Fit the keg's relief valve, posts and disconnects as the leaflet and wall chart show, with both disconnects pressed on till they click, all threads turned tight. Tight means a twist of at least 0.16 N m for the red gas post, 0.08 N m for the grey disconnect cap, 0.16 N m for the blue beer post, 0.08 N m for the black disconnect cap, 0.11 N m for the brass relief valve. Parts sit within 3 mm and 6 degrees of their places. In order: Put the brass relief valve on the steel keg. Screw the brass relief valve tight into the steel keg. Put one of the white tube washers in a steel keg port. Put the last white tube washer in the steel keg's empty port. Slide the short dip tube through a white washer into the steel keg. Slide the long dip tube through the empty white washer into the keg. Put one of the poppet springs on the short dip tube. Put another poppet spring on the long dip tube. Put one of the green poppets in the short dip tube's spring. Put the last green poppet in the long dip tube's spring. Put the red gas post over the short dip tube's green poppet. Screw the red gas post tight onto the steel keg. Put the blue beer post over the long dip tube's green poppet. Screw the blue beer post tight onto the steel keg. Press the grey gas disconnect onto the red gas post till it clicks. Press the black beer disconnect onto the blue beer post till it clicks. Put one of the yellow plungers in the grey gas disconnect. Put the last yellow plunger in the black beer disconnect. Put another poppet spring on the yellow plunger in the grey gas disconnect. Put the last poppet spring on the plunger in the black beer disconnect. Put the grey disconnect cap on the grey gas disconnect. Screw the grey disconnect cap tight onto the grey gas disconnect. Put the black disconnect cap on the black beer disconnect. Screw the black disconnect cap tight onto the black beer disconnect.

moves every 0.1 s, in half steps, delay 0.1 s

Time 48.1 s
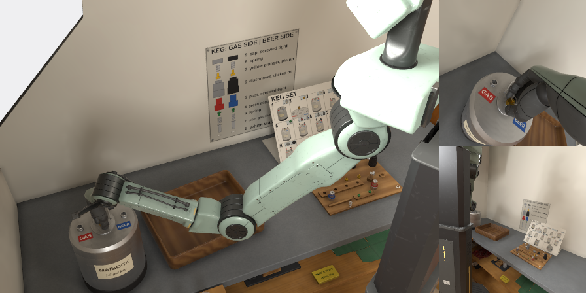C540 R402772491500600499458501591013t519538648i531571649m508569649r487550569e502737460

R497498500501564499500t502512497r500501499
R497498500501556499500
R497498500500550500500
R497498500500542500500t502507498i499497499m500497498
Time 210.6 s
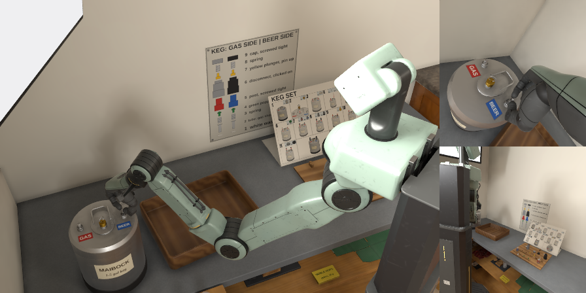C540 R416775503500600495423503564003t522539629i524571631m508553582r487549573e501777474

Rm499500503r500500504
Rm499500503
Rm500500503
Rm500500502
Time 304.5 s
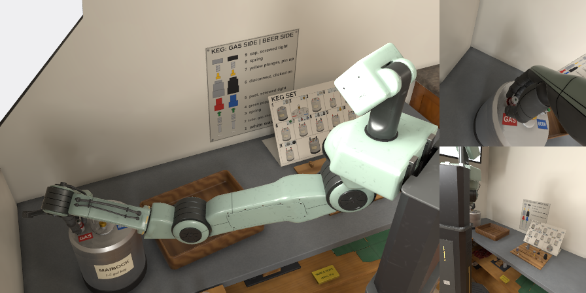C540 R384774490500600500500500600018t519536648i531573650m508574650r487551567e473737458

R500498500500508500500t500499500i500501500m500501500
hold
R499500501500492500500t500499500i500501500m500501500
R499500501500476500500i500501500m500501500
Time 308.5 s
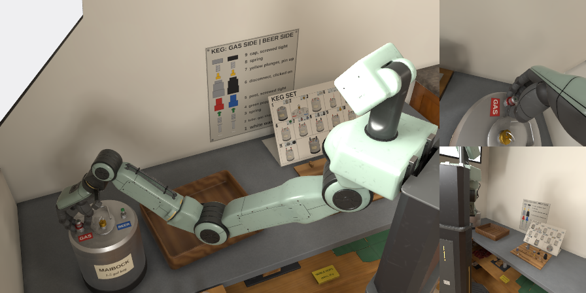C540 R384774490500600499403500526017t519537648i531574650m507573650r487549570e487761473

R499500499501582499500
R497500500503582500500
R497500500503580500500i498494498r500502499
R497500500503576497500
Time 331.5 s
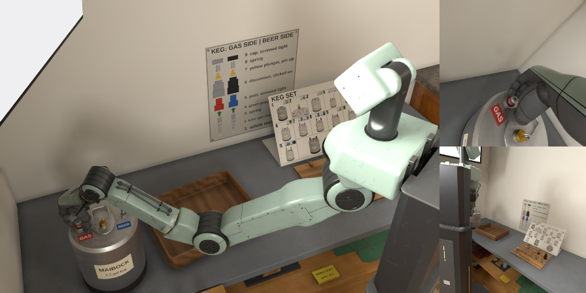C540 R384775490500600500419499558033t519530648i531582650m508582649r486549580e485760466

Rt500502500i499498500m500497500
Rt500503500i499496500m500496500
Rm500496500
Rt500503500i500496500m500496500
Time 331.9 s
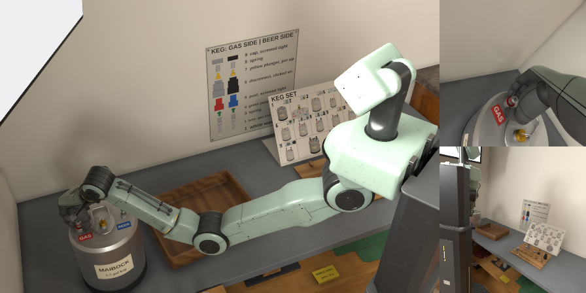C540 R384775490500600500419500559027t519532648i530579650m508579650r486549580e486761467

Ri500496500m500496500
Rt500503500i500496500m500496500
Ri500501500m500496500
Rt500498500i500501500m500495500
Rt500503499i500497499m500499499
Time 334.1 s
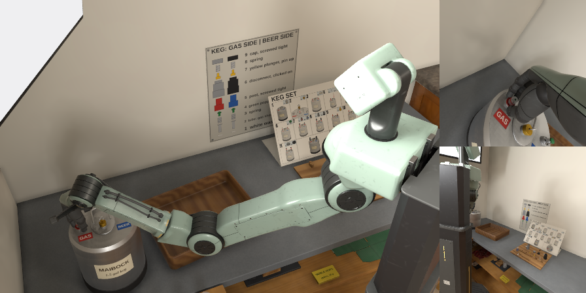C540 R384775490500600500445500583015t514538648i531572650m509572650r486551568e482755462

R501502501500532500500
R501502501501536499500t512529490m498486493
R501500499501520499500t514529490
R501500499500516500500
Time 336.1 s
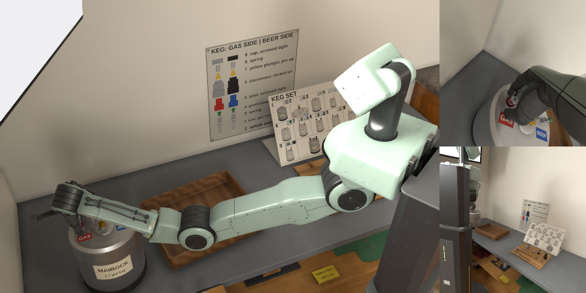C540 R384774490500600500478500598033t519530648i531582650m508582650r486548578e476744459

R500458500e500462500
R500450500r500500501e497456500
R500454500e500458500
R500462500e500462500
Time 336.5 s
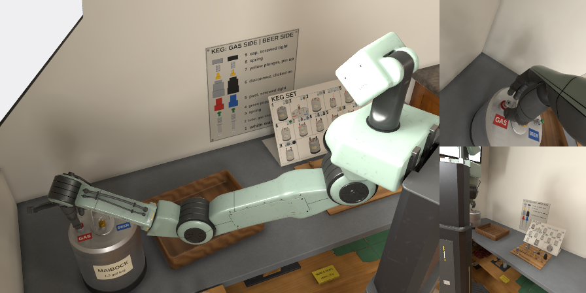C540 R384766490500600500478500598033t519530648i531582650m508582650r486548579e476737459

R500464500e500464500
R500464500e500464500
R500464500e500464500
R501466501e500466500
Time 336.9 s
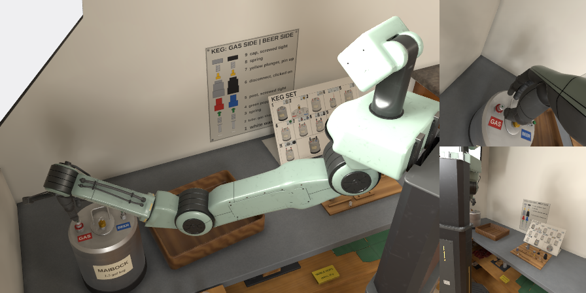C540 R384757490500600500478500598033t519530648i531582650m508582650r486548580e476729459

R501466501e500464500
R500464500e500462500
R500470500e503466500
R500484500e503478500
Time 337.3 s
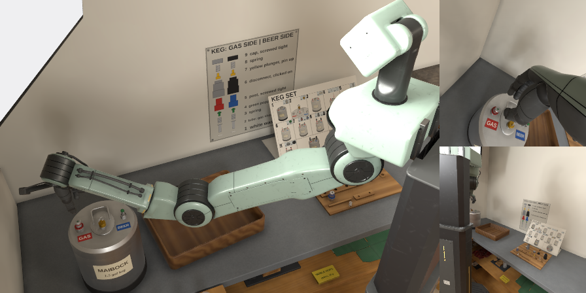C540 R384749490500600500478500598033t519530648i531582650m508582650r486548580e476720459

hold
hold
hold
hold
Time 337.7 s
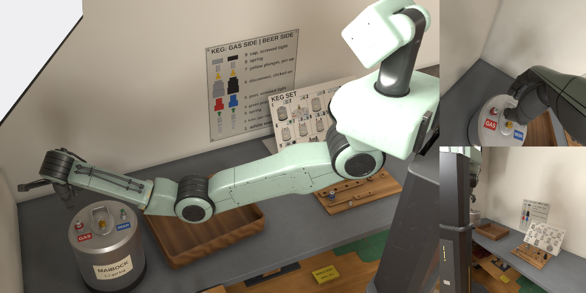C540 R384747490500600500478500598033t519530648i531582650m508582650r486548580e476718459

R503496503t500499500i500501500m500501500
R509486516500504500500
R516478536500506500500
R528482565500510500500
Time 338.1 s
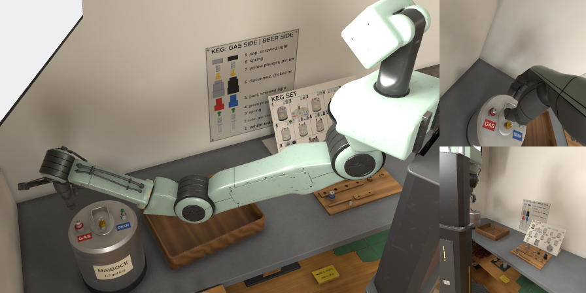C540 R385745493500600500480500598034t519529648i531583650m508583650r486548580e476718461

R542494588500516500500
R546500598500518500500
R546500598500516500500
R545500597500516500500
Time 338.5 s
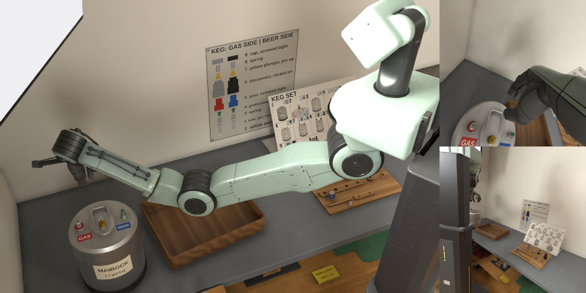C540 R393744509500600500490500600035t519529648i531583650m508583650r486548580e479721468

R543498595500518500500
R545498597501518499500
R545500597501516499500
R545500597500516500500
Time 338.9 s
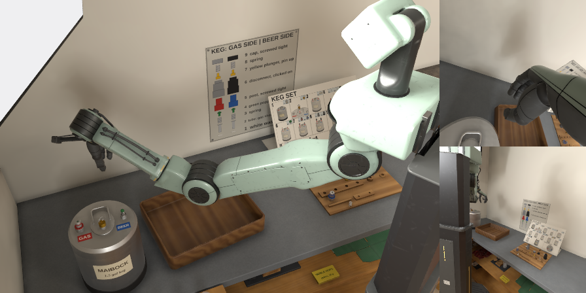C540 R403744531500600500503500600035t519529648i531583650m508583650r486548580e482723480

R548500597500518500500
R550502594501518499500
R553506591501518499500
R561510585500518500500
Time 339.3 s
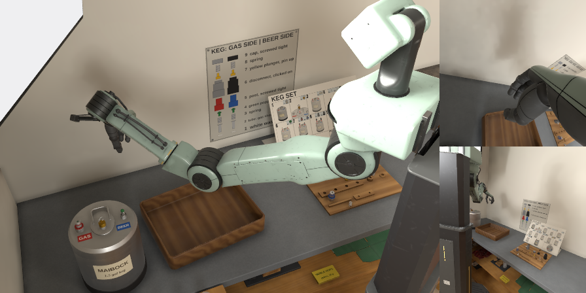C540 R415744555500600500518500598035t519529648i531583650m508583650r486548580e486722494

R568514580501518501500
R576520574503518500500
R580526567501518499500
R584530556500518500500
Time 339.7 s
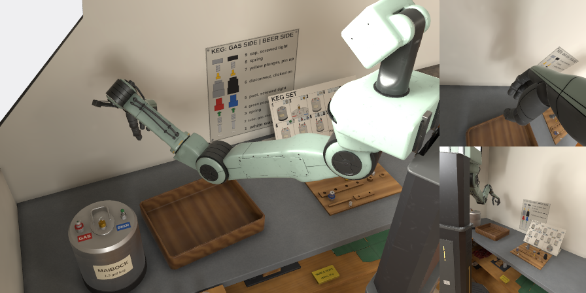C540 R431748573500600500532500595035t519529648i531583650m508583650r486548580e494727503

R588532549500518500500
R590534543501518499500
R591536542501518499500
R591538539499516499500
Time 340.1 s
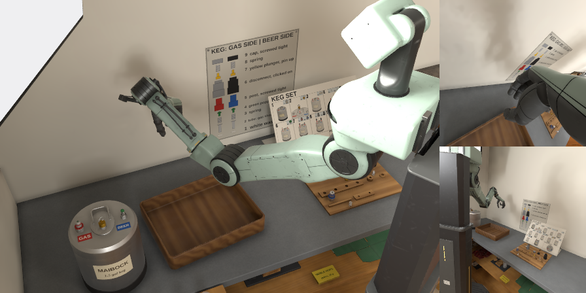C540 R451756583500600500544500590035t519529648i531583650m508583650r486548580e505736507

R591536539499516499500
R591536539501518499500
R591538539501518499500
R591538539500516500500
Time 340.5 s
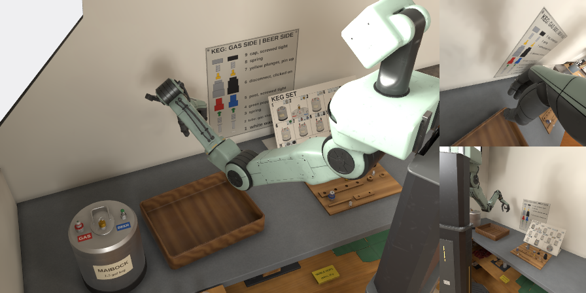C540 R469763591500600500555500584035t519529648i531583650m508583650r486548580e513742510

R591538539500516500500
R594538533500518497500
R596538527500518497500
R596538519500518500500
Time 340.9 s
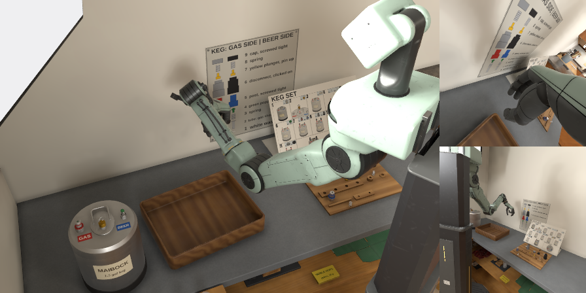C540 R490772600500600500565500576035t519529648i531583650m508583650r486548580e523748512

R597538509500518500500
R598538499501518499500
R599538489501518499500
R598536481500518500500
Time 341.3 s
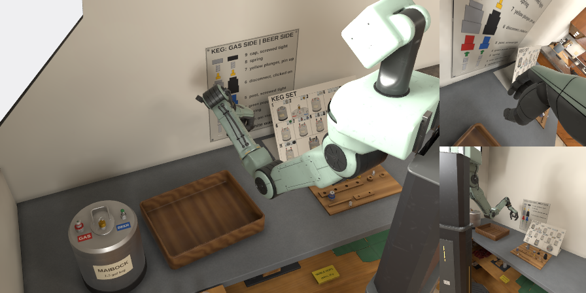C540 R515781602500600500576500565035t519529648i531583650m508583650r486548580e538757510

R596536474499518499500
R593536468500518497500
R592536464500518497500
R593534462499516499500
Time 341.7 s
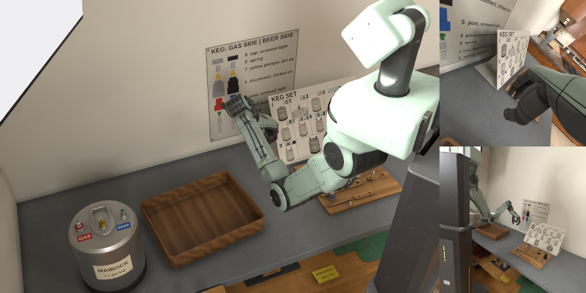C540 R536790596500600500584500554035t519529648i531583650m508583650r486548580e548765502

R594534461500516500500
R594536461501518499500
R593536462500518497500
R592534464499516499500
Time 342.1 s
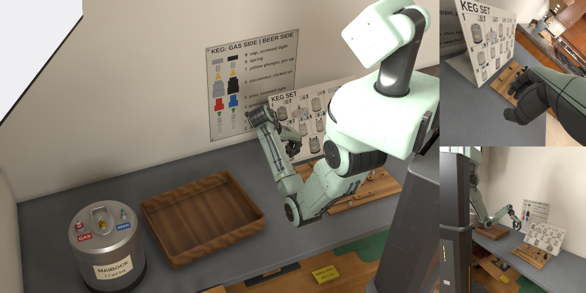C540 R555796588499600501590500544035t519529648i531583650m508583650r486548580e556770495

R591534461499516499500
R593536460499518499500
R593536462500518497500
R593534462501518499500
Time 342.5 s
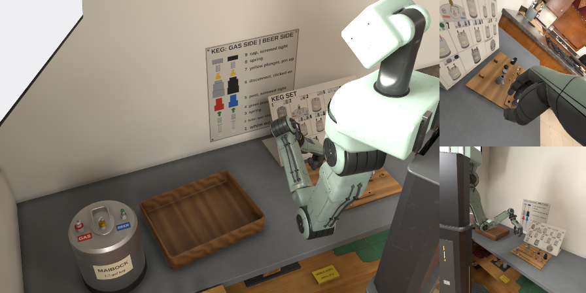C540 R578805578499600500595501530035t519529648i531583650m508583650r486548580e566775484

R589536464500516500500
R572544471499514499500
R553550477500510497500
R526544489
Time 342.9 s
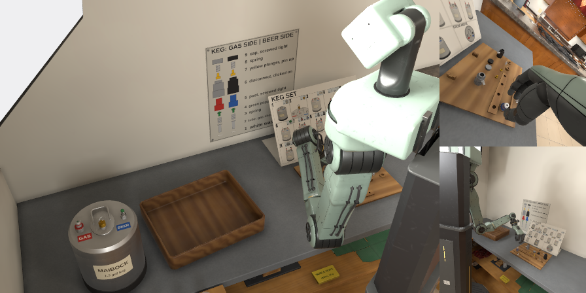C540 R595813572499600500598501520035t519529648i531583650m508583650r486548580e569776478

R508532497
R500516500
hold
hold
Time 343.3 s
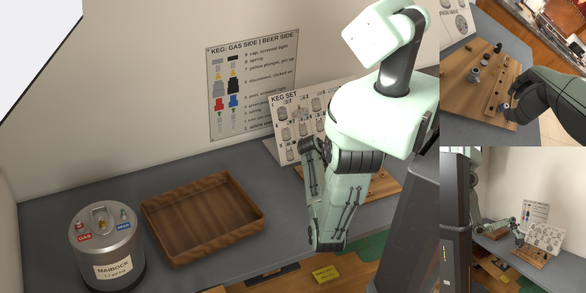C540 R598820570500600500598500518035t519529648i531583650m508583650r486548580e570777476

hold
hold
R500520497
R501538496
R501544496
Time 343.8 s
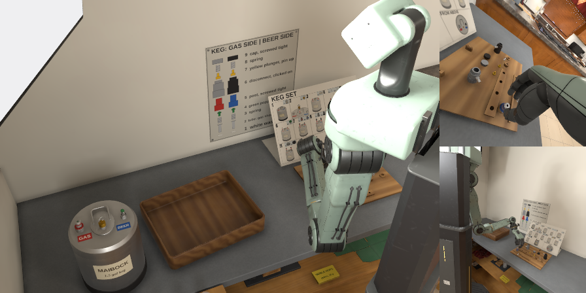C540 R598822570500600500598500518035t519529648i531583650m508583650r486548580e570777475

R500540497
R500530497
R500518500
R500508500
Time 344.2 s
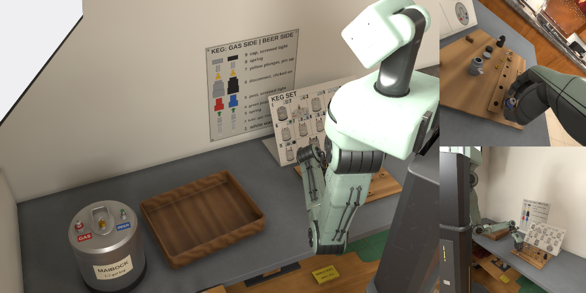C540 R598831569500600500598500518035t519529648i531583650m508583650r486548580e570777474

R500502500
Rt501502500i500498500m500498500
Rt501505500i500495500m500495500
Rm500495500
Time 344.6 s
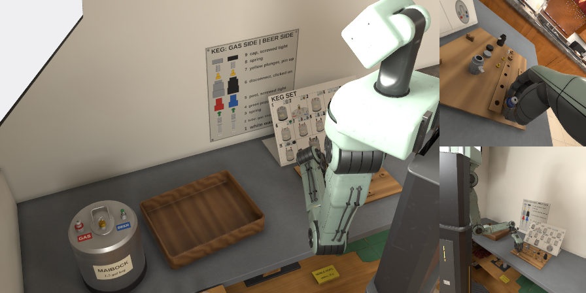C540 R598832569500600500598500518031t519531648i531581650m508581650r486548580e570777474

Rt500504500i500495500m500495500
Rt500503500i500495500m500495500
Rt500504500i500495500m500495500
Rt500501500i500495500m500495500
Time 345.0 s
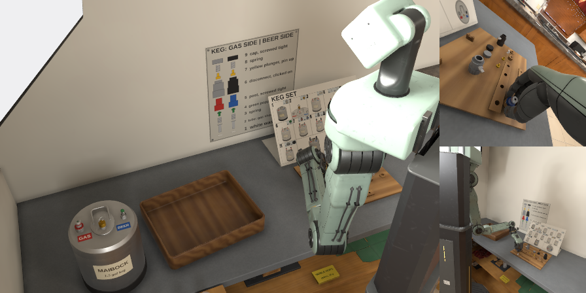C540 R598832569500600500598500518022t520535649i531576650m508575650r486548580e570777474

Ri500499500m500499500
Rt500506499i499497499m500498499r500500499
Rt501512497i499495498m500496498r500500496
Rt501515496i499493498m500494497
Rr500500496
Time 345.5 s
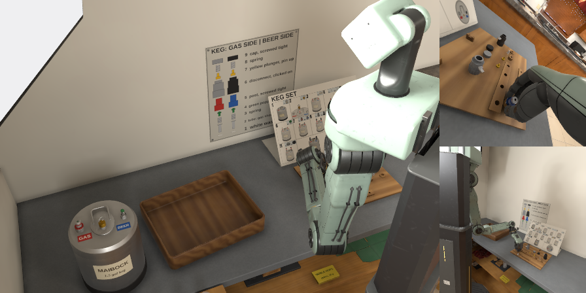C540 R598832569500600500598500518018t520536648i531574650m508573650r486548576e570777474

Rt501514496i499492498m500493497r500500497
Rr500500497
Rr500501497
Rt501510498i499495499m499495499r500501497
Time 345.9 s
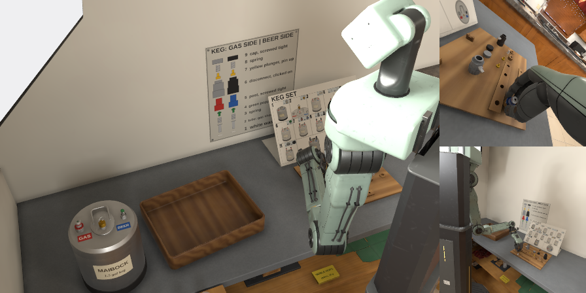C540 R598832569500600500598500518017t520537648i531573650m508573650r486549573e570777474

R500496500r500501497
R500490500i499495498r500501497
R496472499m500495498
R488456495500498500500
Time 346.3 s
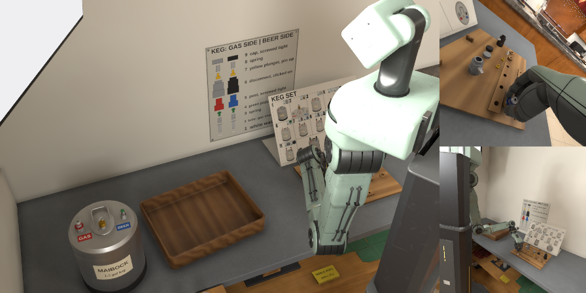C540 R598830569500600500598500518018t520536649i531573650m508573650r486550569e570777474

R471458490500484500500r500502499
R457468485500470500500t501511497
R446474479500464500500t501512496i499494498m500495497r500501499
R442476478500464500500t502514496i498493498m500494497
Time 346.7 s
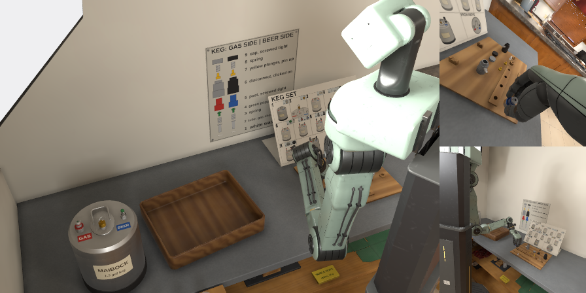C540 R591822567500600500594500533018t520536649i531573650m508573650r486552568e569778469

R442478478499464501500
R444480479499464501500
R442480480500464500500
R441478479500464500500
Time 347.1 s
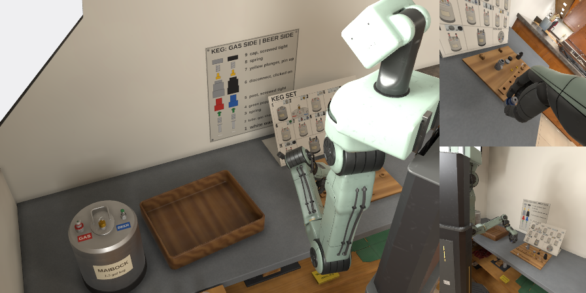C540 R578817562501600500582499558017t520537648i531574650m508572650r486552567e569779459

R442478478500464503500
R442480478500464503500
R442478478499464501500
R442478478499464501500
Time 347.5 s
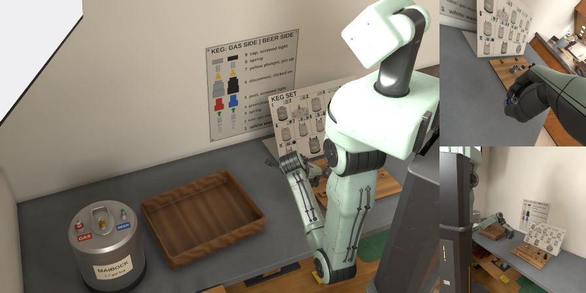C540 R563811556501600500559499580017t520537648i531574650m508572650r486552567e572779450

R441478479499464501500
R441480479499464501500
R442478480500464503500
R441478479500464503500
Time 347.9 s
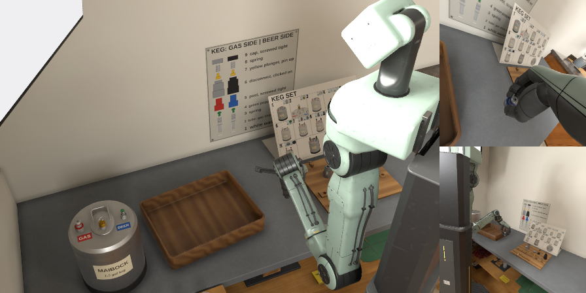C540 R550806551501600501535499594017t520537648i531574650m508572650r486552567e574778446

R442480478499464501500
R442480478499464501500
R441478479499464501500
R441478479499464501500
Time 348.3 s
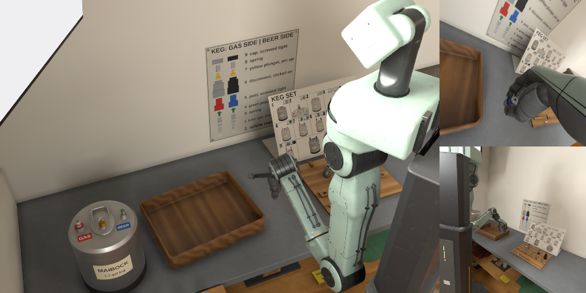C540 R539802547501600500511499599017t520537648i531574650m508572650r486552567e575778445

R442478480499464501500t500514497
R442478480499464501500
R441478479499462501500
R441478479499464501500
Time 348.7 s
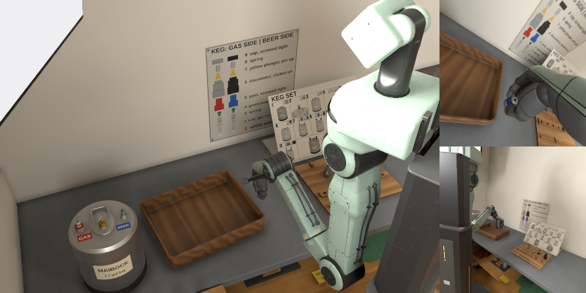C540 R524796542501600501479500598017t520537649i531574650m508573650r486552567e575779448

R441478479499464501500
R441478479497464503500
R441478479499464501500
R439478481499464501500
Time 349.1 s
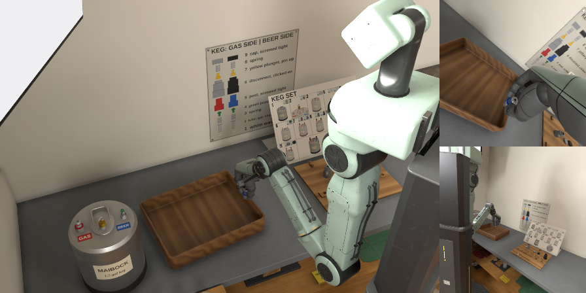C540 R512792537501600500456500590017t520537649i531574650m508573650r486552567e573779451

R441478479499464501500
R442476480499464501500
R441476479499464501500
R439478481499464501500
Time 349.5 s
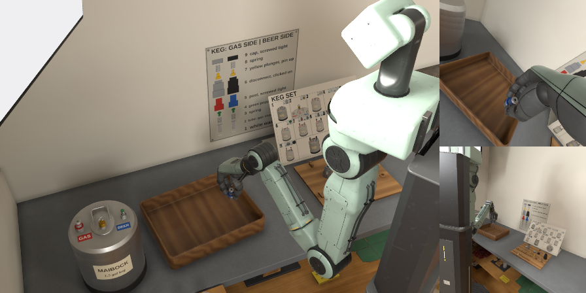C540 R499787532501600501433500574017t520537649i531574650m508573650r486552567e568779458

R441478479499464501500
R442478480499464501500
R441478479499464501500
R441478479499464501500
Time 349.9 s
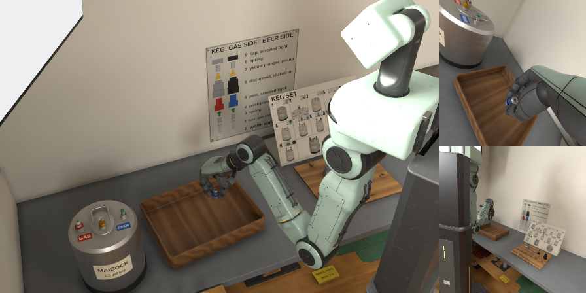C540 R484782527501600501413500549017t520537649i531574650m508573650r486552567e559778467

R441476479499464501500
R442476480497464500500
R442478480499464501500
R441478479499464501500
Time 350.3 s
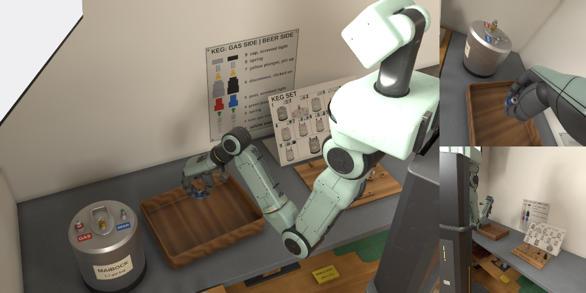C540 R473777523501600501404501526017t520537649i531574650m508573650r486552567e552776473

R441478479499464501500
R441476479499464501500
R444478479499464501500
R444478479500464500500
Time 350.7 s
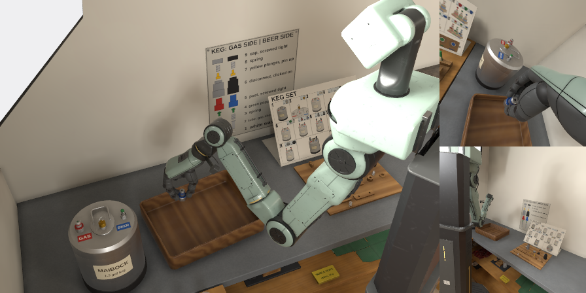C540 R458772517500600500400500494017t520537649i531574650m508573650r486552567e538770482

R441476479500464500500
R441476479499466501500
R442478480499466501500
R442478478499464501500
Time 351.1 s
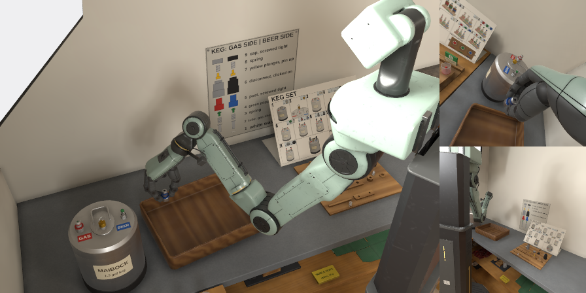C540 R445767513501600500406501467017t520537649i531574650m508573650r486552567e526763488

R442478478499464501500
R442476478499464501500
R444476479500464500500
R444478479500466500500
